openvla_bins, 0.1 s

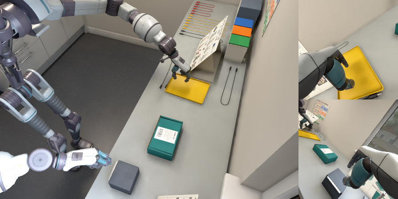R -204 280 926, 43 52 74, 90 -33 -28, 23, tips 21 28 153, 22 88 154, 9 54 93. L 207 -138 1396, 0 61 79, -94 -28 21, 33, tips 21 -21 153, 22 -95 155, 9 -54 93. Base. Camera 1878, -1 -61 -79

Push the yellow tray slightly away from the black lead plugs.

128 128 128 128 128 128 48 128 128 128 128 128 128 128 128 128 129 131 132 129 127 128 72 128 128 128 128 128 128 128 128 128 128 128 128
